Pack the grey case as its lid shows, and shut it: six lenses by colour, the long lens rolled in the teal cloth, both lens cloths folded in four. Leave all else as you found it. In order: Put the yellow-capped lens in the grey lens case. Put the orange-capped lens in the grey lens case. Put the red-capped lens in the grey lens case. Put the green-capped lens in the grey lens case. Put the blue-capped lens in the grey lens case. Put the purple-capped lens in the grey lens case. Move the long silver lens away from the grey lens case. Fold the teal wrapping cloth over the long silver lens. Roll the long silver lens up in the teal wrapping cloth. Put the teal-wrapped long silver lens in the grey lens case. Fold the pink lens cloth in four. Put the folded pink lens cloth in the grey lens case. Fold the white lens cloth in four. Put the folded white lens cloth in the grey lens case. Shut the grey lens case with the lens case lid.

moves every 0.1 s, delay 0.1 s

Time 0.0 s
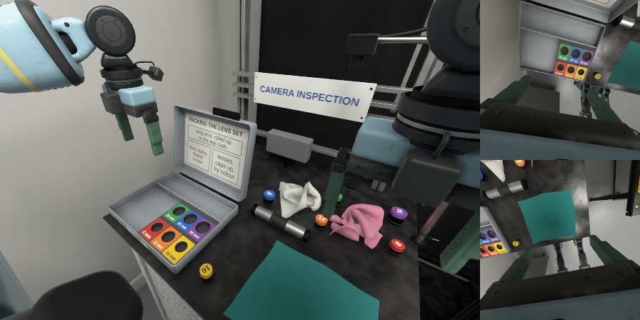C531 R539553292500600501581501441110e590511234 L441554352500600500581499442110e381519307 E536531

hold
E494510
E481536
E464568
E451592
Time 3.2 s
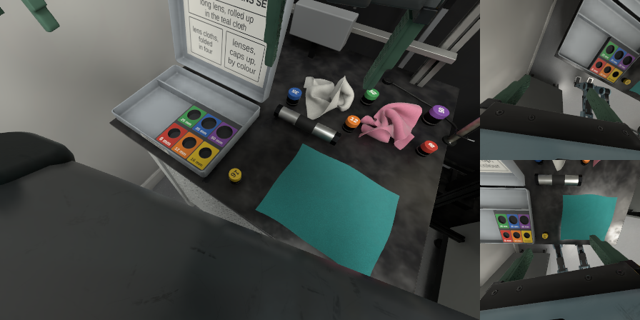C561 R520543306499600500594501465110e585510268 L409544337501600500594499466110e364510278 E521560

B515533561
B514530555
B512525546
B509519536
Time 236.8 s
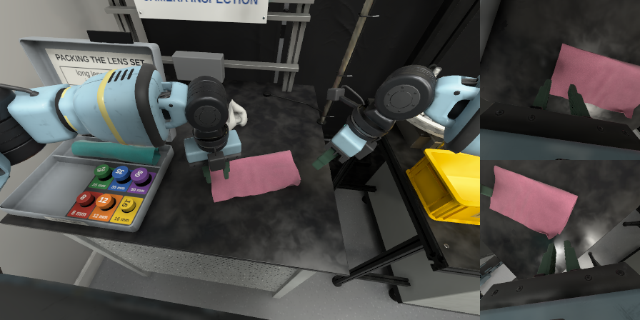C550 R545596327465592515563511577017e620537265 L483607323500600500596500528039e408548304 E508550

R509489482512493512505e530510462 L500499504499500500505
R508488482512494512500 L500499504
R508485482512494512503 L500497505500500500506
R508488480511493513500 L499501504
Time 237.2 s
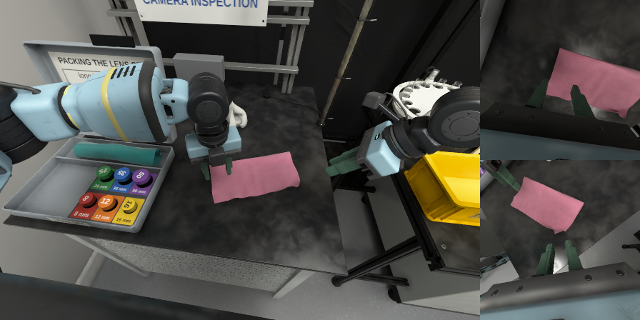C550 R549591319448581526553507584025e631542249 L482607325499600499596501528050e408548305 E508550

R508486481512493513500 L500498505500500500504
R508487483511494511500 L500499505
R506489486509495509503 L500499504
R504493490507497507500 L500500503
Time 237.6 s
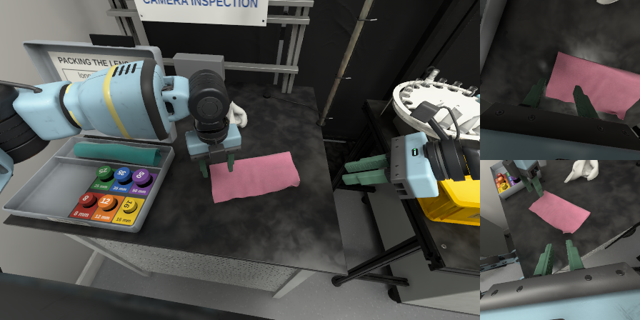C550 R553585312433566533544501590028e638545233 L482606327499600499596501528054e409548305 E508550

R502496494504498505500
R501498497 L500500501
hold
R500500500500500500500
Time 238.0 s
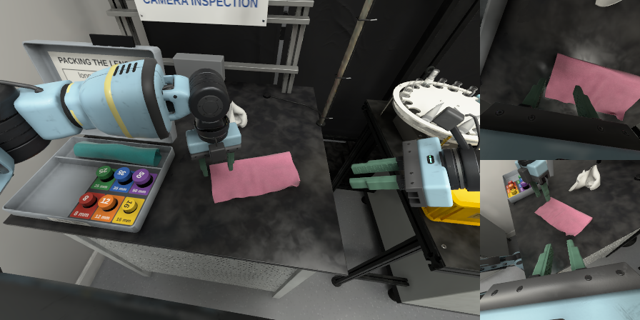C550 R553584310429562534543499590028e639546230 L482606328499600499596501529054e409548305 E508550

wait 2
L500503499501501500500
L500507499501501499500
L500512498500502498500
L500516498500503498497
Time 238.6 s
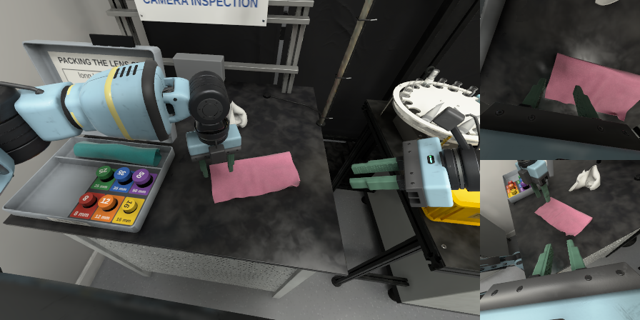C550 R553584310429562534543499590028e639546230 L482608328500600500596499527054e408549304 E508550

L500518498501503498500
L501516498501503498500
L501511498
L501507499
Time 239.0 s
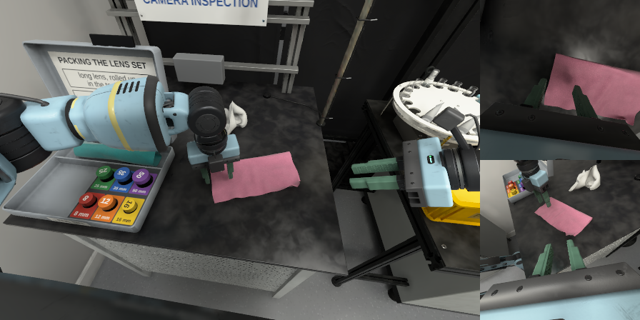C550 R553584310429562534543499590028e639546230 L483615327503600501597497523051e407553304 E508550

hold
hold
hold
L500501500
L500503500
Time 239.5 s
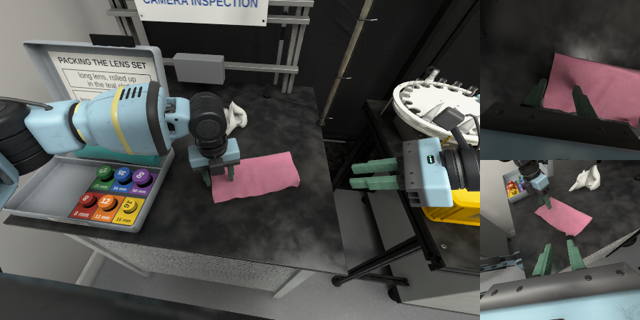C550 R553584310429562534543499590028e639546230 L483616327503600501597497523051e407554304 E508550

L500504500
L500504500
L500504500
L500504500
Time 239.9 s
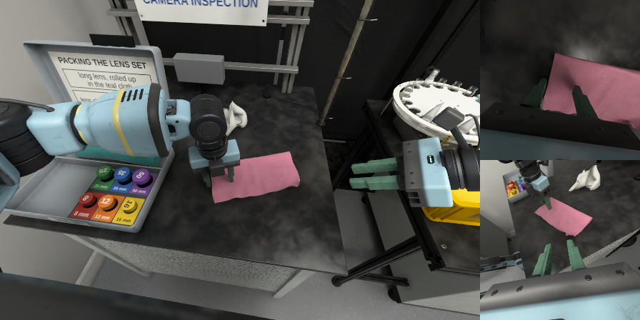C550 R553584310429562534543499590028e639546230 L483618327503600501597497523051e407554304 E508550

L500504500
hold
L501504500500500500496
L502504500
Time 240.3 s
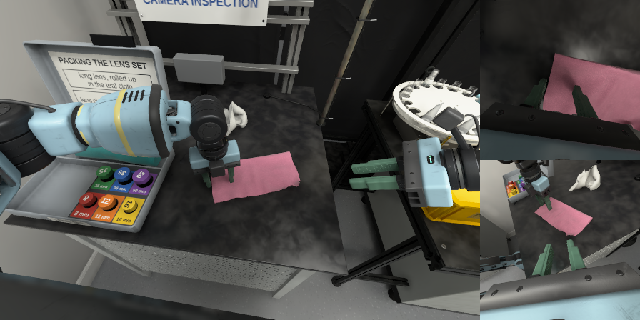C550 R553584310429562534543499590028e639546230 L483618327503600501597497523049e408555304 E508550

L503504501500500499495
L503504501
L503504501500500499494
L504503501
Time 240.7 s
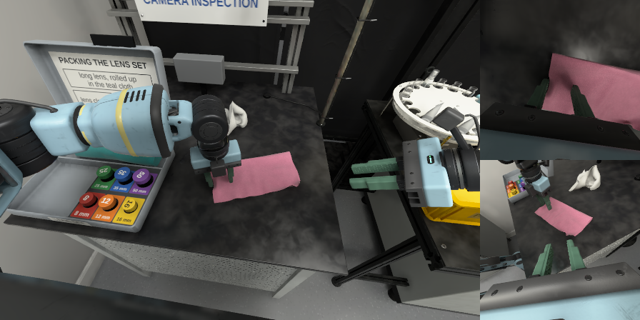C550 R553584310429562534543499590028e639546230 L484618327503600501597497523039e408555304 E508550

L504503501500500500495
L505504501
L503503500500500500496
L502503500
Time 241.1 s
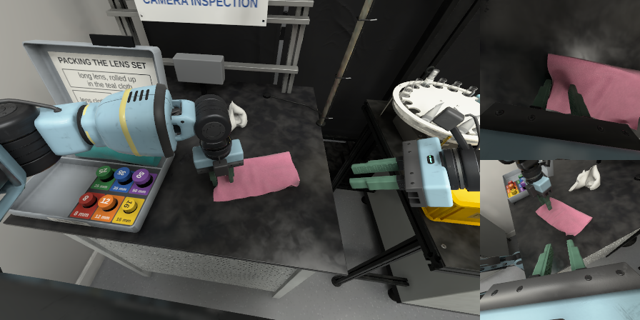C550 R553584310429562534543499590028e639546230 L485618327504600501597496522030e409555304 E508550

L502504500500500500496
L503504500
L503504500499500500496
L503504500
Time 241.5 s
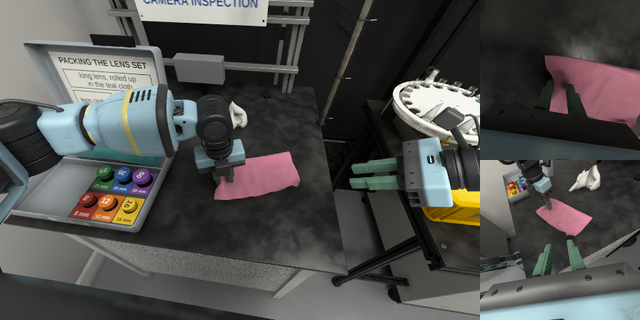C550 R553584310429562534543499590028e639546230 L487618328504600501597496522022e410555305 E508550

L502504500500500501495
L502504501
L502504501500500501496
L503504501
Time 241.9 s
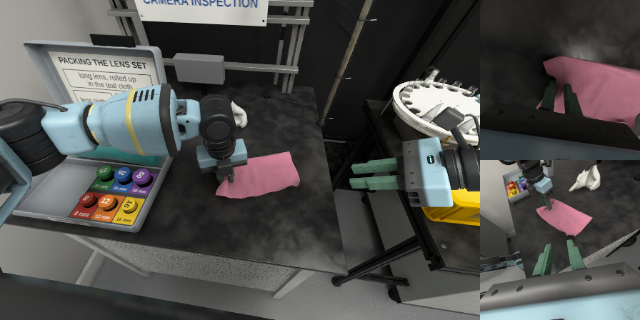C550 R553584310429562534543499590028e639546230 L488618328504600502597496522013e412555305 E508550

L503504500499500500496
L502504500
L502503500500500500496
L503504500
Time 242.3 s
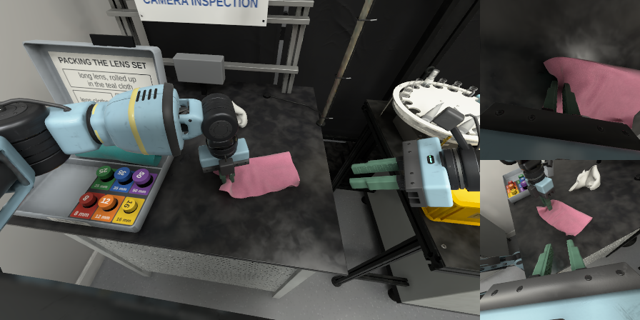C550 R553584310429562534543499590028e639546230 L489618328504600501597496522009e413555305 E508550

L502504500500500500495
L501504500499500500495
L500504500
hold
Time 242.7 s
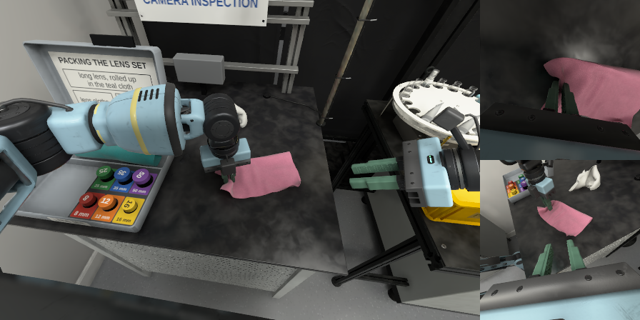C550 R553584310429562534543499590028e639546230 L489618328504600501597496522008e413555305 E508550

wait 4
L499499500500500501500
L499494500
L498485500499500501500
L497477499499500502500
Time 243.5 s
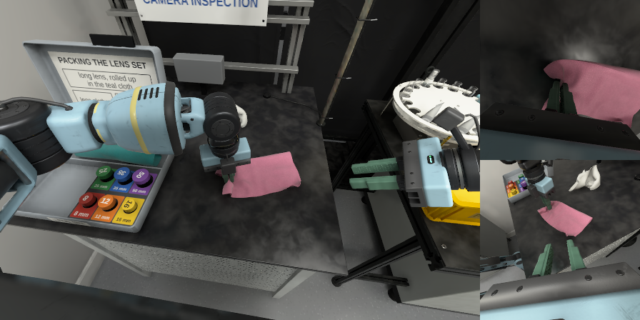C550 R553584310429562534543499590028e639546230 L489616328503600501597497522004e413554305 E508550

L497473499
L496472499500500502490
L495472499
L494472499499500501500e496483500
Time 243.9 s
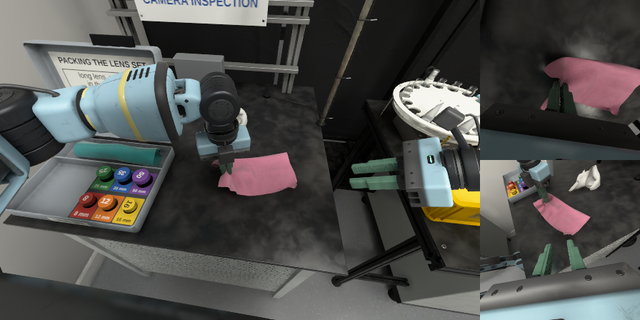C550 R553584310429562534543499590028e639546230 L487604328500600501597500522003e412548306 E508550

L493473499
L492472498
L491473498
L491473498
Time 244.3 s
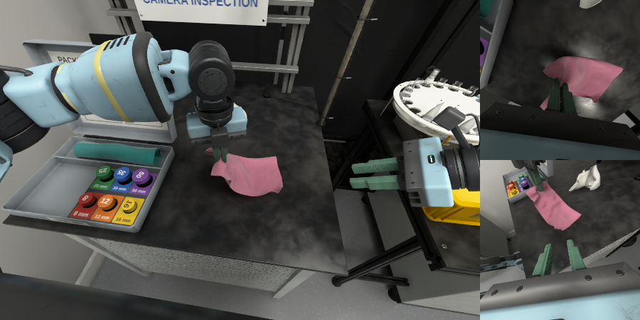C550 R553584310429562534543499590028e639546230 L484592327500600500597500522003e409541305 E508550

L491473498500501500500
L490473497500502500500
L489474496500503501500
L489474496500504501500e492486496
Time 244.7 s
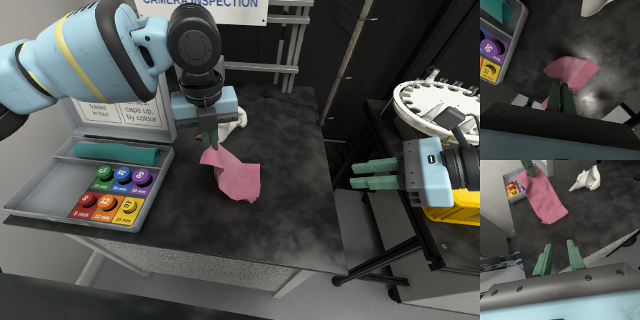C550 R553584310429562534543499590028e639546230 L480580326500600500598500521003e406536304 E508550

L490474496500504500500e493485496
L489474496500504500500e491485495
L488475495500505500500e492483494
L488475496500504500500e491477492
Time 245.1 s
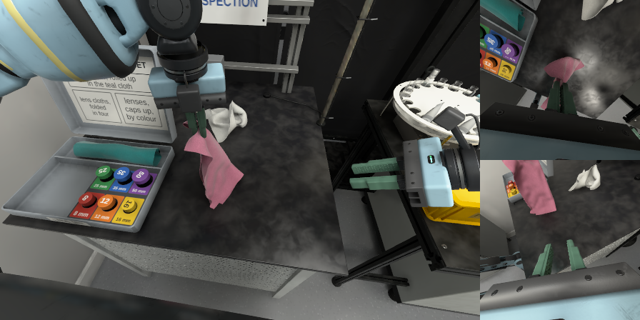C550 R553584310429562534543499590028e639546230 L475569324500600500599500514003e402529301 E508550

L490478496499504500500e493481493
L492480496499503500500
L494486498500502500500
L496492499500502500500e498492497
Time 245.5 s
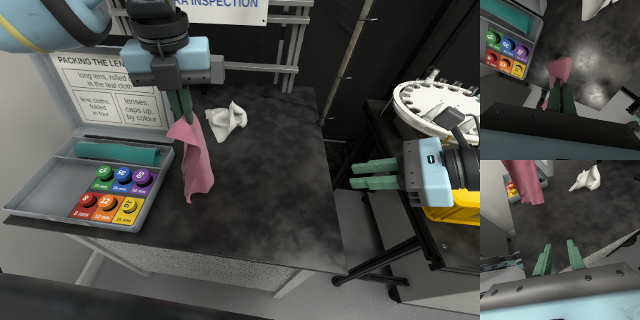C550 R553584310429562534543499590028e639546230 L471559322500600500600500510003e400523299 E508550

L498496499e499494498
Le500496499
hold
hold
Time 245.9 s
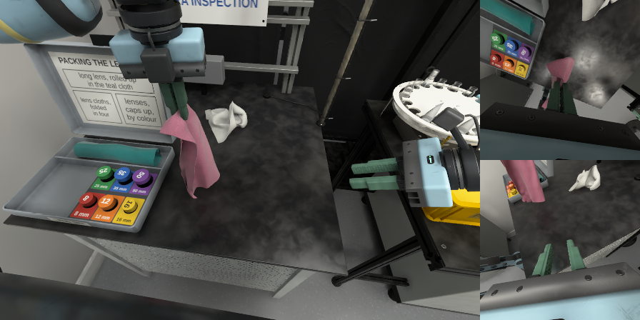C550 R553585310429562534543499590028e639546230 L470558322500600500600500508003e399522298 E508550

hold
hold
hold
hold
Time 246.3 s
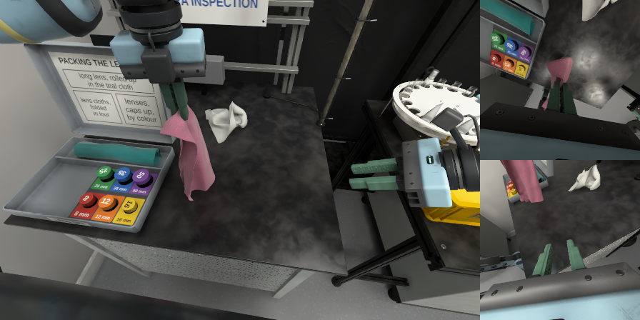C550 R553585310429562534543499590028e639546230 L470558322500600500600500508003e399522298 E508550

hold
hold
hold
hold
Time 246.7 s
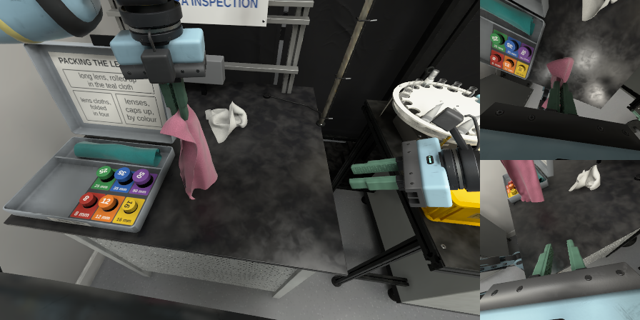C550 R553585310429562534543499590028e639546230 L470558322500600500600500508003e399522298 E508550

hold
hold
hold
hold
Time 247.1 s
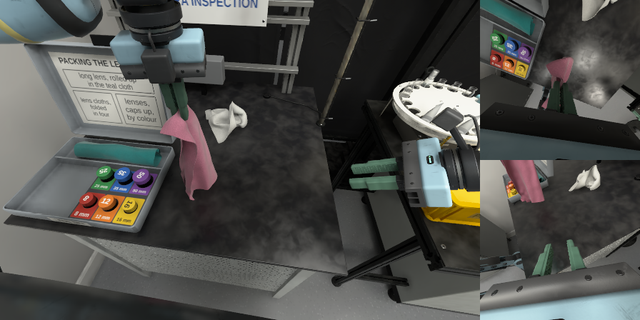C550 R553585310429562534543499590028e639546230 L470558322500600500600500508003e399522298 E508550

hold
hold
hold
hold
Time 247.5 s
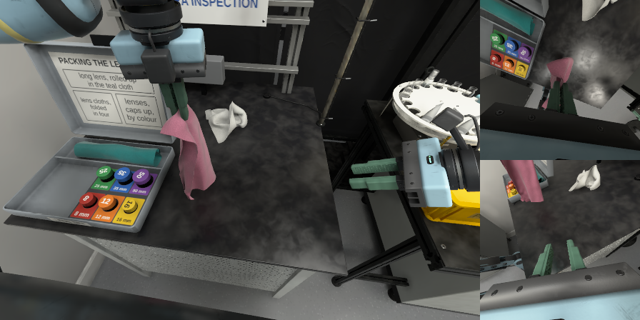C550 R553585310429562534543499590028e639546230 L470558322500600500600500508003e399522298 E508550

hold
hold
hold
hold
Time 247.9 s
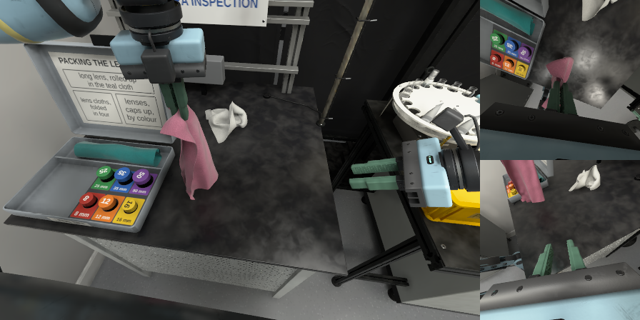C550 R553585310429562534543499590028e639546230 L470558322500600500600500508003e399522298 E508550

L498498500
L495496500
L490493499
L485490497e488491491
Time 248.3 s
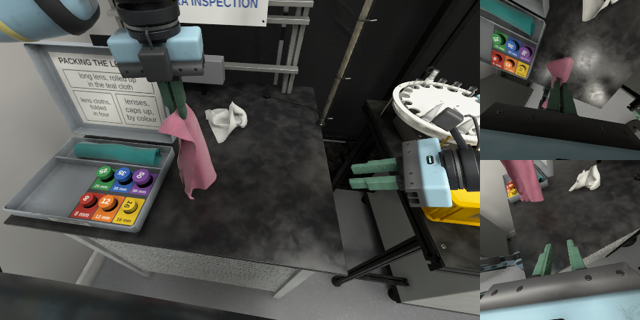C550 R553585310429562534543499590028e639546230 L469557322500600500600500508003e398522297 E508550

L479485497500499500500e483485486
L475482496
L473482496
L471483497500499501500
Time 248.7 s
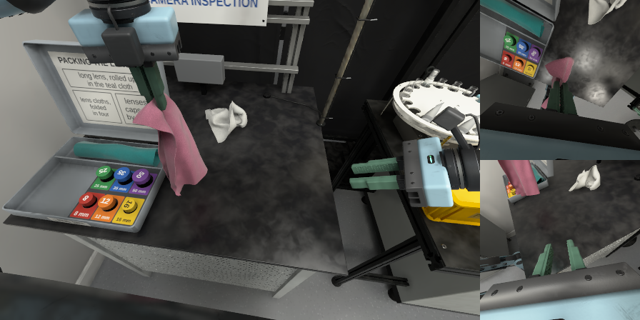C550 R553584310429562534543499590028e639546230 L460550321500600500600500509003e390517291 E508550

L470486498
L469488498500499500500
L468491498500499500500
L467494499e479502483
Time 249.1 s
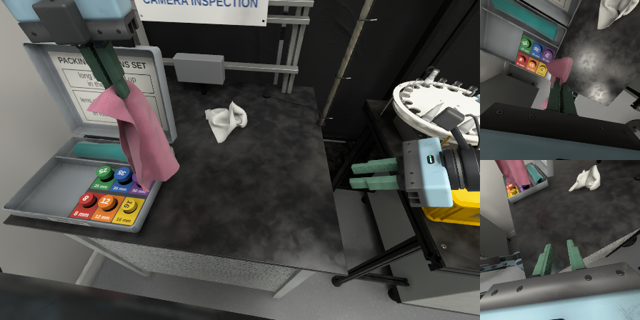C550 R553584310429562534543499590028e639546230 L446544319500600500599500511003e381518285 E508550

L466496499500498500500
L466496499
L466496500500499501500
L467497500500498501500
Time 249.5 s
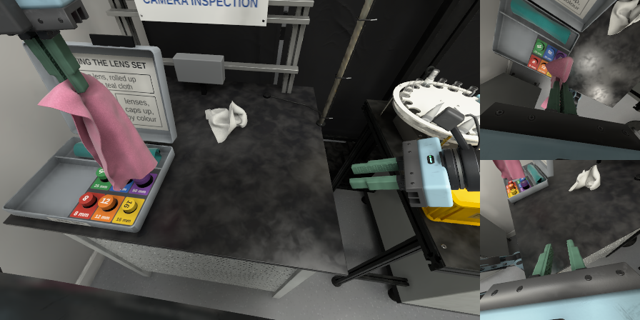C550 R553584310429562534543499590028e639546230 L432542319500600500599500513003e373520278 E508550

L467498500
L466499501500498500500e484503481
L466501502500497500500e485500480
L467501502500497500500e487500481
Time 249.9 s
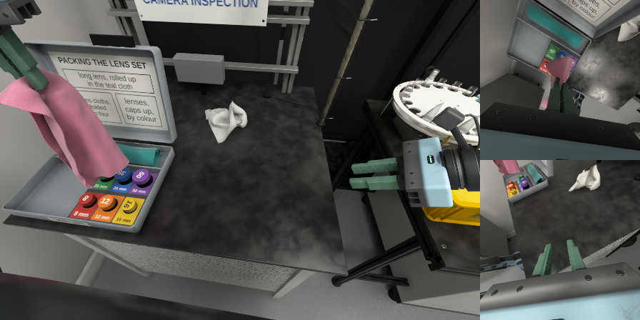C550 R553584310429562534543499590028e639546230 L417542319500600500599500516003e366522270 E508550

L467503502500497500500e489502484
L467504503500497500500e489504484
L467504503500497500500e491503486
L467504503500496501500e492502486
